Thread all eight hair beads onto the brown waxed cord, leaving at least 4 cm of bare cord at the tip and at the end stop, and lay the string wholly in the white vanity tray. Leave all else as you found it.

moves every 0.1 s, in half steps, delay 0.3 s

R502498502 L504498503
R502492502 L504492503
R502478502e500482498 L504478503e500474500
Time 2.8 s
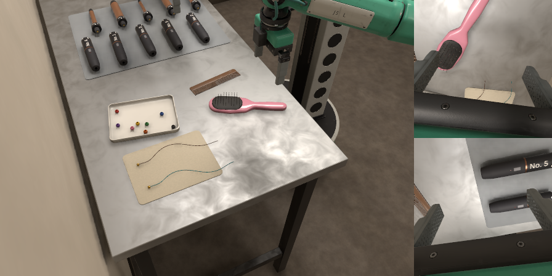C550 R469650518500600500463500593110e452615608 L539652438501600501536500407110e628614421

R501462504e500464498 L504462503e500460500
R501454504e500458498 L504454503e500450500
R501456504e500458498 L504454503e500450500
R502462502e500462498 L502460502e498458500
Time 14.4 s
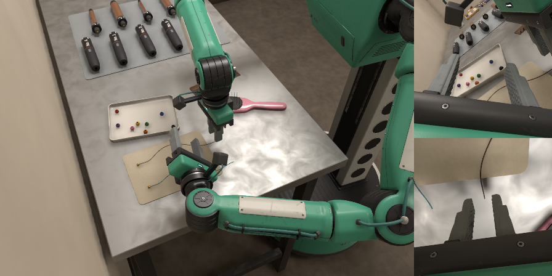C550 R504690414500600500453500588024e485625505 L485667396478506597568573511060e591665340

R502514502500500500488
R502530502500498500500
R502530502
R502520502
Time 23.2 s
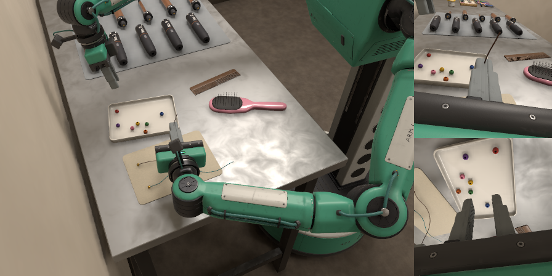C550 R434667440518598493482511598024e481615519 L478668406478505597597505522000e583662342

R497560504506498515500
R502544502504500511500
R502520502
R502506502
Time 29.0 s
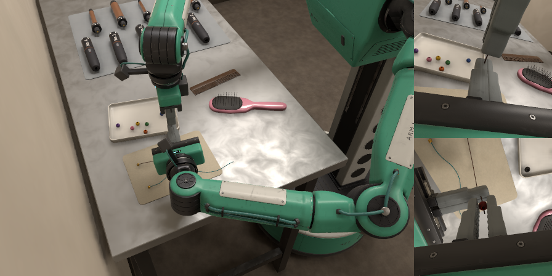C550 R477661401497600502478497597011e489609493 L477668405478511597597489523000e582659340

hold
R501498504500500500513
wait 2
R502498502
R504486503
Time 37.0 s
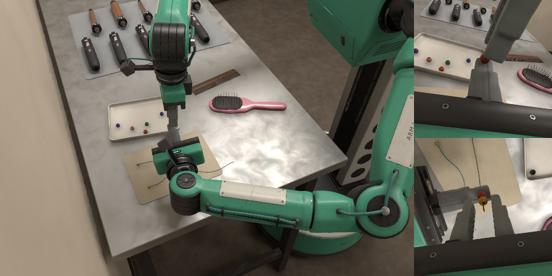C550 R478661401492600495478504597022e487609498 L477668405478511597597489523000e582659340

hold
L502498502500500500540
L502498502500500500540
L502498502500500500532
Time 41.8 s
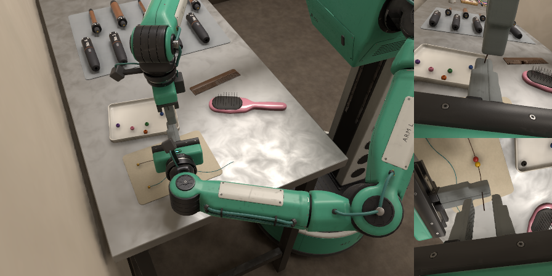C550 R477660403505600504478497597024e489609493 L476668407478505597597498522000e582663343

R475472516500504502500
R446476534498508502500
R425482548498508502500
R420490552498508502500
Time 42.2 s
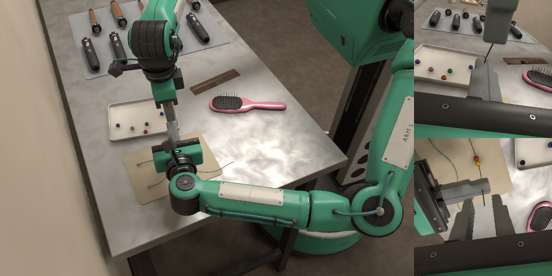C550 R475656403504600504479497598024e489606493 L476668407478505597597498522000e582663343

R416500553498510502500
R418510551500510502500
R421524550499510504500
R427540547497510504500
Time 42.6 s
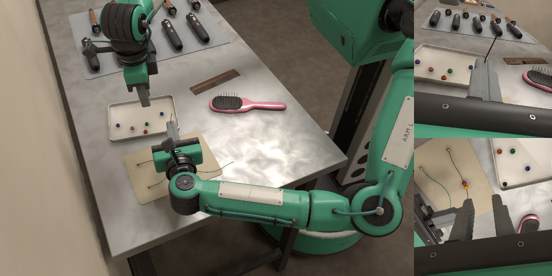C550 R460654412504600502484498599024e486605499 L476669407478505597597498522000e581663343

R436558544498510502500
R445570537500510502500
R459580528499510504500
R470586519499510504500
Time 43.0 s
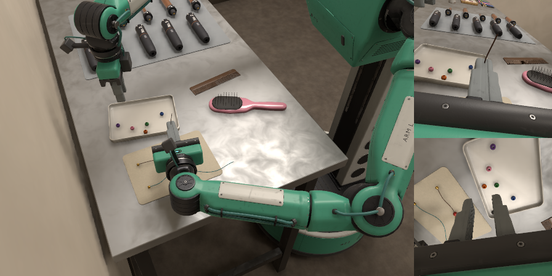C550 R442661422503600501492499600024e484608505 L476668407478505597597498523000e582663343

R484582513499508504500
R492574509497508504500
R497554506498506502500
R499536506
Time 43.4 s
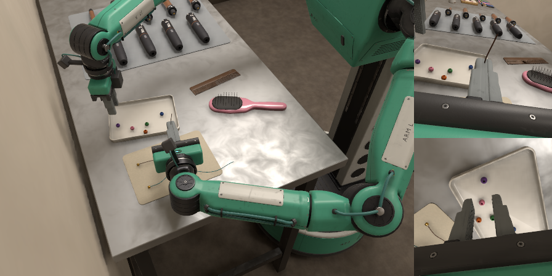C550 R433679427501600501500499600024e484617505 L476668407478505597597498523000e582663343

R504518503500502502500
R504504503
hold
hold
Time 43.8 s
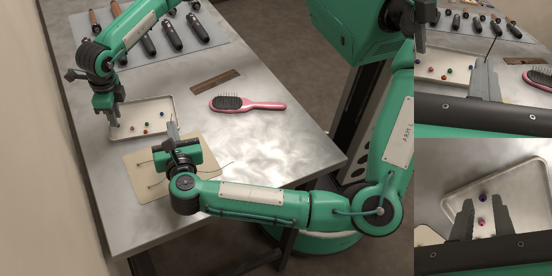C550 R432691428501600500503500600024e485623505 L476668407478505597597498522000e582663343

R502510502
R502522502
R502520502
R502512502
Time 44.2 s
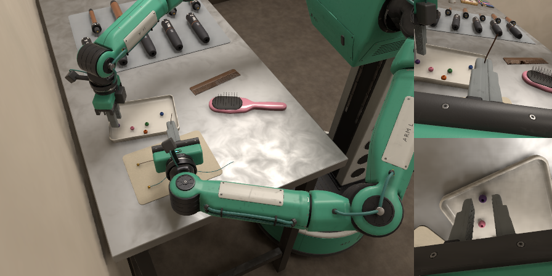C550 R432692428500600500504500600024e485624505 L476668407478505597597498522000e582663343

hold
hold
R503496505500500500485
hold
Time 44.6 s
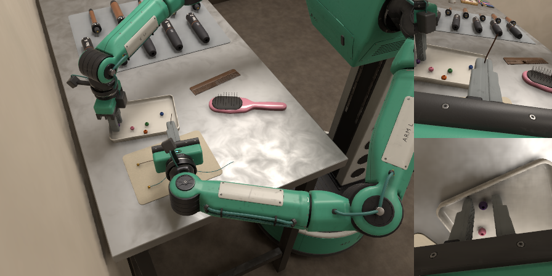C550 R432695428500600500504500600024e486626504 L476669407478505597597498522000e582663343

R502498502
hold
R504496503500500500497
R504480503
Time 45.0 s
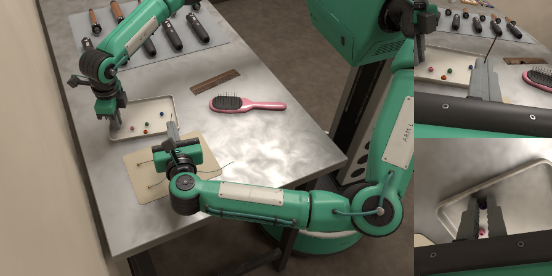C550 R432695428500600500504500600012e486626504 L476668407478505597597498522000e582663343

R504462503
R508442499
R515426496500500502500
R524414490502500502500
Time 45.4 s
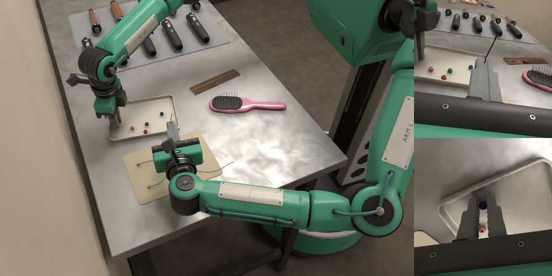C550 R432693428500600500504500600011e486625504 L476669407478505597597498522000e582663343

R535412484504500503500
R546416477504500503500
R553424474504500503500
R560432471501500504500
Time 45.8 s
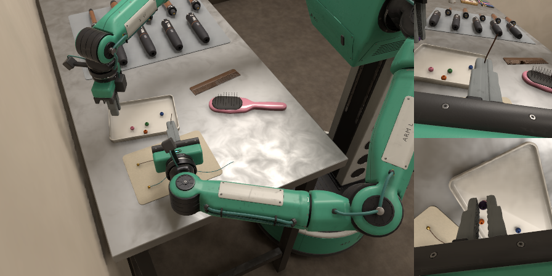C550 R436676426498600501504499600011e484617507 L476668407478505597597498522000e582663343

R566440466501500504500
R571450463504500503500
R576458460504500503500
R580470459504500503500
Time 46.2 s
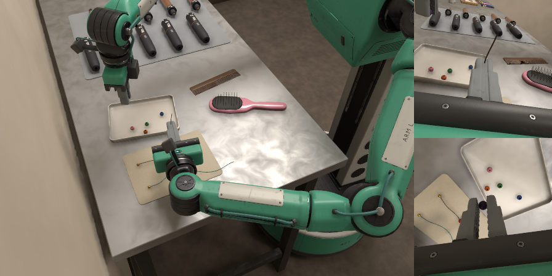C550 R448661419495600503504497600011e484608506 L476669407478505597597498522000e582663343

R580478461502500502500e515496460
R573488463502500502500
R562496470502500502500
R544500479
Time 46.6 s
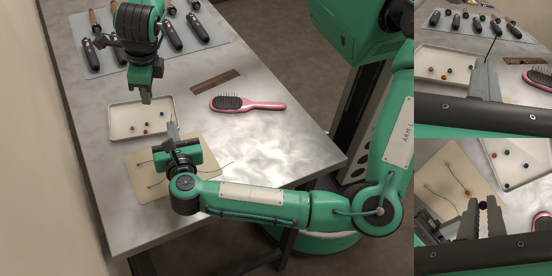C550 R465653410492600506504495600011e486603500 L476668407478505597597498522000e582663343

R531500487
R517500495
hold
hold
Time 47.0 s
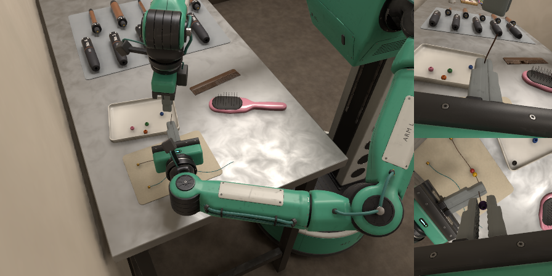C550 R478652403491599507504494600011e489602493 L476669407478505597597498522000e581663343

R504508503
R506518503
R502516502
R497508504
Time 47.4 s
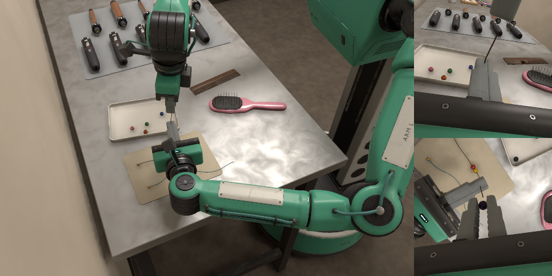C550 R478652403491599507504494600011e489603492 L476668407478505597597498522000e581663343

R497508504
R497510504
R497512504
R500514502
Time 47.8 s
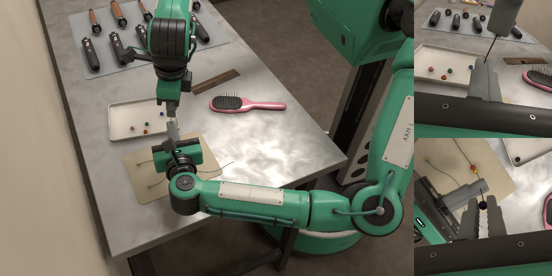C550 R478656403491599507504494600011e489604493 L476668407478505597597498522000e582663343

R500518502
R500518502
R500510502
hold
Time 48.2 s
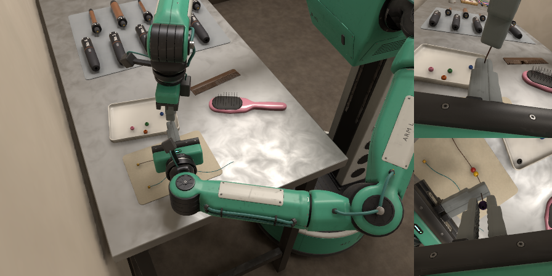C550 R477659403491599507504494600011e489606493 L476668407478505597597498522000e582663343

hold
R502498502500500502513
hold
hold
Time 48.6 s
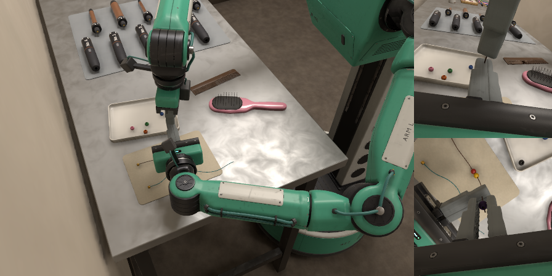C550 R477661403491599507504494600011e489607492 L476668407478505597597498522000e582663343

hold
R501494504
R505474505
R509456510
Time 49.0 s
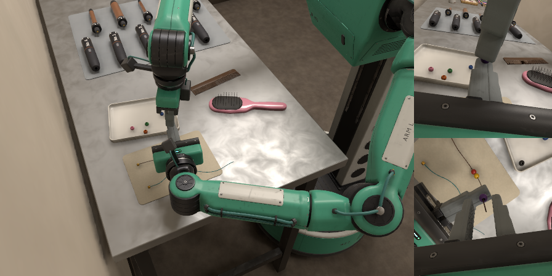C550 R477662403491599507504494600024e489607492 L476668407478505597597498522000e582663343

R500456535498508498500
R489470565497518495500
R480500582497524495500
R480530586497528495491
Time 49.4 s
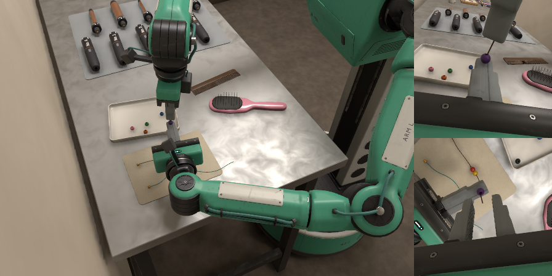C550 R478655404491599506505494600024e489605493 L476668407478505597597498522000e582663343

R484560570497528495500
R490582549497528495500
R495592532495528495500
R498596524494528497500
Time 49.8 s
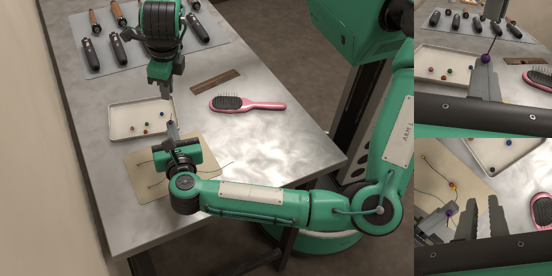C550 R473658421495600505524497597015e483606509 L476668407478505597597498522000e581663343

R499586516496524497500
R500578510496522497500
R499558506496516499500
R501538504498510500500
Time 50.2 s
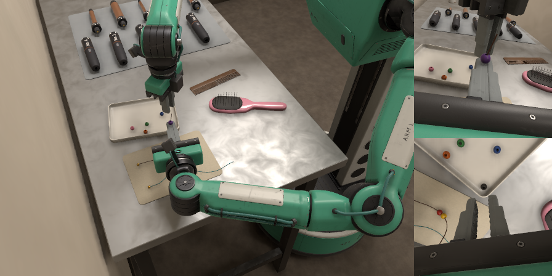C550 R472679427499600502543499590015e481617519 L476668407478505597597498523000e582663343

R502516502498506500500
hold
R502498502
hold
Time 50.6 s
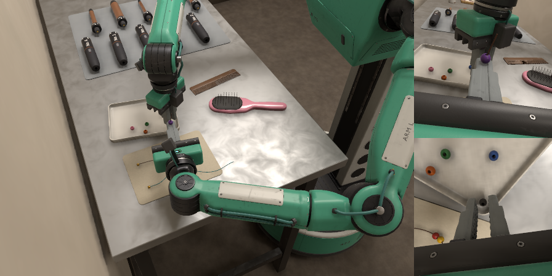C550 R472690428500600500553500585015e481625520 L476668407478505597597498522000e582663343

hold
R499506504
R497514504
R498516502
R502516502
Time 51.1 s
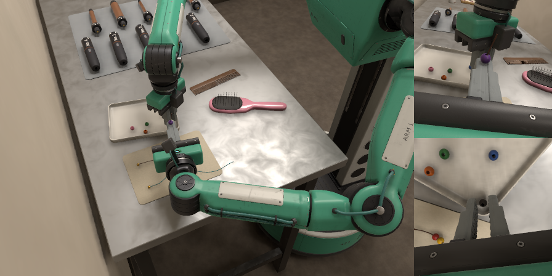C550 R472691428500600500553500585015e482626520 L476668407478505597597498522000e582663343

R504512501
R506506499
hold
hold
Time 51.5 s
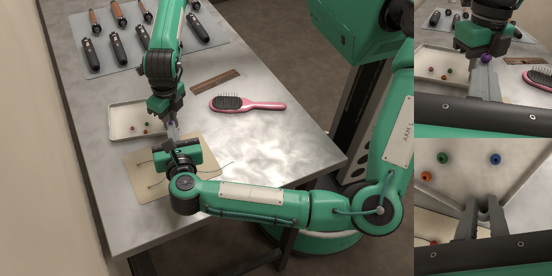C550 R471695428500600500553500585015e482628520 L476669407478505597597498522000e582663343

R502498502
hold
R502498502500500500494
hold
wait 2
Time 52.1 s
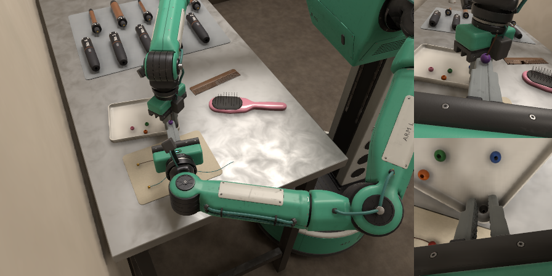C550 R472695427500600500553500585015e482628520 L476668407478505597597498522000e582663343

R502496502500500500497
R502482502
R502464500
R502442498499506504500
R503424496497514506500
R504410490497518506500
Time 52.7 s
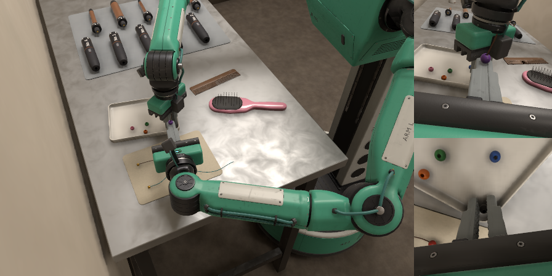C550 R472694427500600500553500585012e482627520 L476669407478505597597498522000e582663343

R504406487497522506500
R508406477497522506500
R511410469497522506500
R513416458499522508500
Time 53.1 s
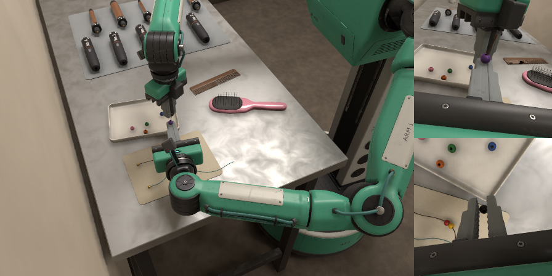C550 R472679426497600499560503580012e481620520 L476668407478505597597498522000e582663343

R515424448499522508500
R517446444497520506500
R515468446497516506500
R511488457497510504500
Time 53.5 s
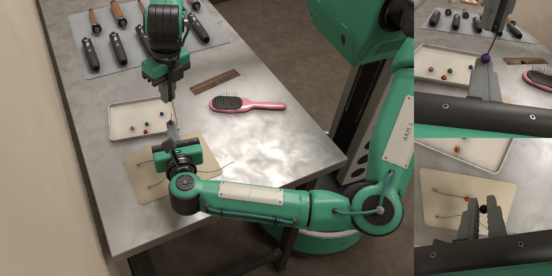C550 R474659418492600498573508568012e482609513 L476668407478505597597498522000e582663343

R509498471
R506500489500502502500
hold
hold
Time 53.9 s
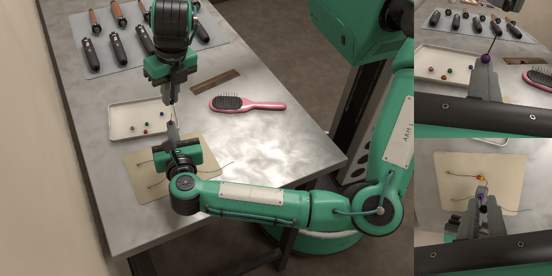C550 R477651406488599497580511558012e485604501 L476668407478505597597498522000e581663343

hold
R500498502
R500504502
R500516502
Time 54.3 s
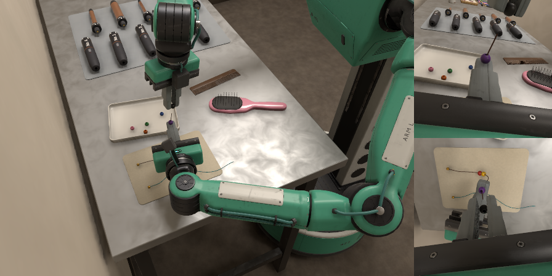C550 R478652405487599498581512558012e486604499 L476668407478505597597498522000e581663343

R498520502
R498516502
R499510504
R499508506
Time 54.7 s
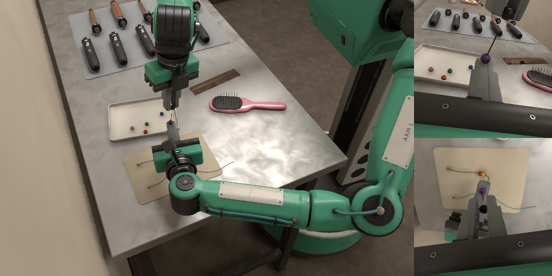C550 R478653404487599498581512558012e486605499 L476668407478505597597498522000e582663343

R499510506
R500512502
R498516500
R498522500
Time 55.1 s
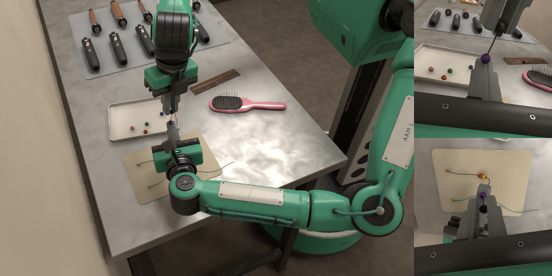C550 R477656405487599498581512558012e486607499 L476668407478505597597498522000e582663343

R498520502
R499510504
hold
R502498502
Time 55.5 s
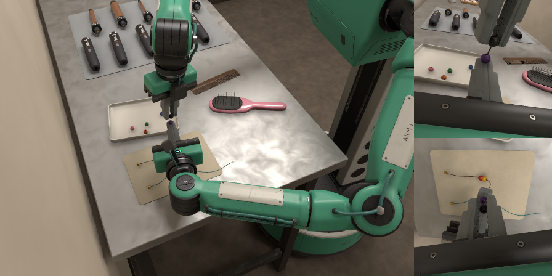C550 R476661404487599498581512558012e486609499 L476668407478505597597498522000e582663343

hold
hold
hold
R501498504500500500511
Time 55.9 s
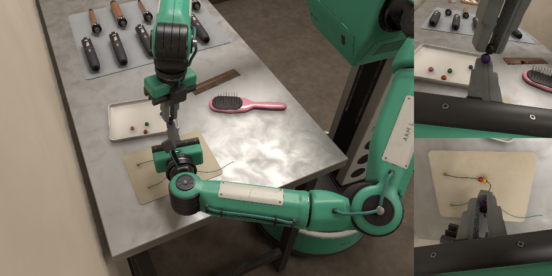C550 R476662404487599497581512558012e486610499 L476668407478505597597498522000e582663343

hold
hold
hold
R502496502
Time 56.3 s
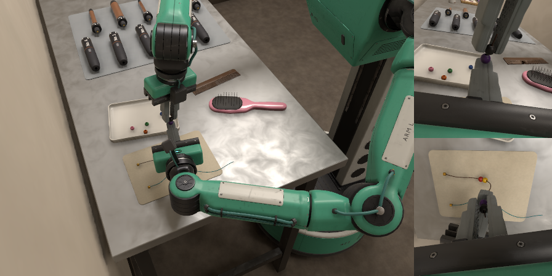C550 R476662404487599498581512558021e486610499 L476668407478505597597498522000e582663343

R507490497
R511482494498500500478
R509484495
hold
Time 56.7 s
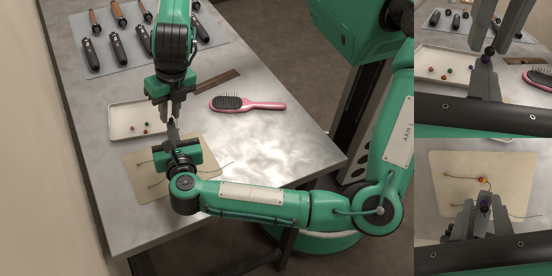C550 R476662404487599498581512558023e486609499 L476668407478505597597498522000e582663343

hold
L502498502500500500540
L502498502500500500540
R504496503 L502498502500500500539
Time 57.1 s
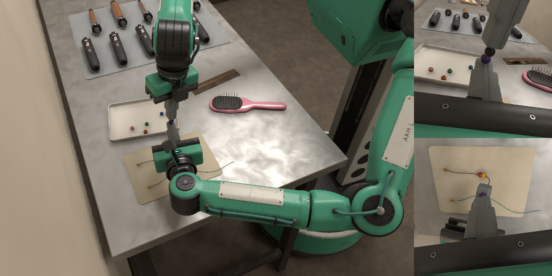C550 R477660403487599497581512558000e487608498 L476668407478505597597498522000e582663343

hold
R502498502
R502498500501500492500
R503498496505500481500 L503496505498500502500
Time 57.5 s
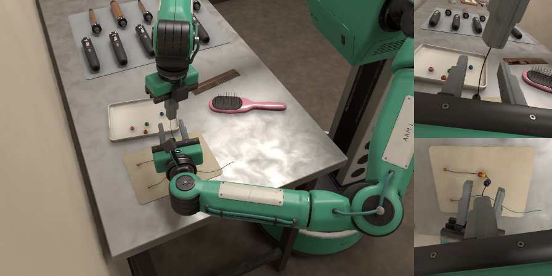C550 R477660403488599497581512558000e487608498 L476668407478505597597498522046e582663343

R501498494506500477500 L504496503497500504500
R501498494506500477500
R502498498505500485500 L502498502
hold
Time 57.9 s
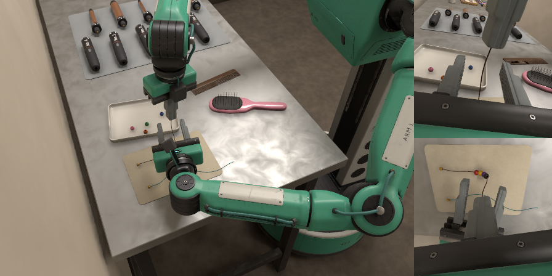C550 R477660402494600499582505558000e487609496 L476668407478505597597498522046e582663343

R501496504
hold
hold
hold
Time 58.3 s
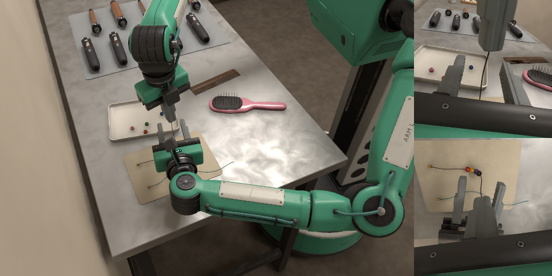C550 R477660401506600502581494558000e489610492 L476668407478505597597500522046e582662343

hold
hold
hold
hold
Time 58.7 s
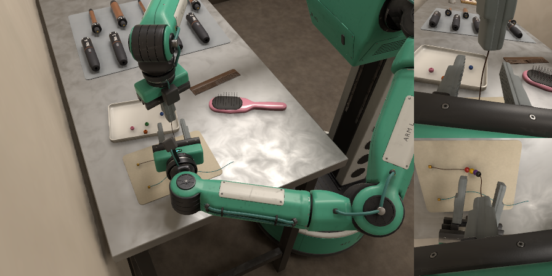C550 R477660401506600502581494558000e489610492 L476668407478505597597500522046e582663343

hold
hold
L502498502500500500478
L502498502500500500460
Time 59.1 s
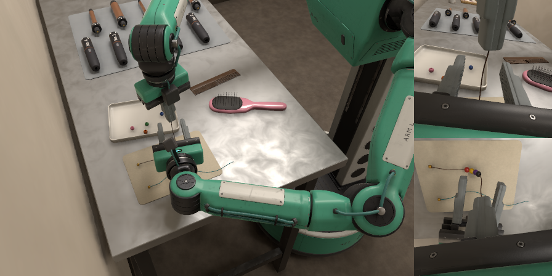C550 R477659401506600502581494558000e489610492 L476668407478505597597500522046e582663343

L502498502500500500466
hold
hold
hold
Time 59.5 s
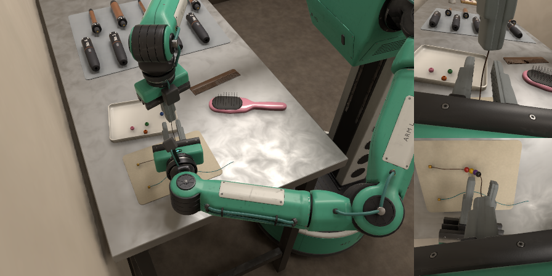C550 R477659401506600502581494558000e489610492 L476668407478505597597500522012e582663343

hold
hold
hold
hold
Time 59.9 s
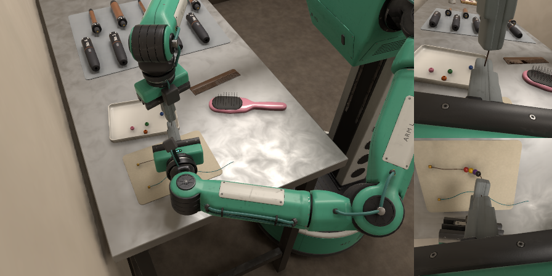C550 R477659401506600502581494558000e489610492 L476668407478505597597499522000e582663343

hold
hold
hold
hold
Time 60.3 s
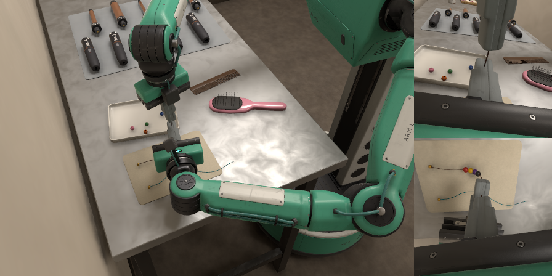C550 R477659401506600502581494558000e489610492 L476668407478505597597499522000e582663343

hold
hold
hold
hold
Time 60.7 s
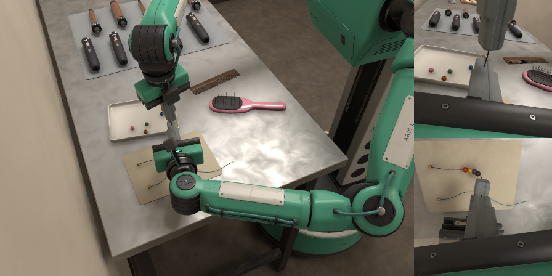C550 R477659401506600502581494558000e489610492 L476668407478505597597499522000e582663343

hold
R502498502498500500524
hold
R501498504
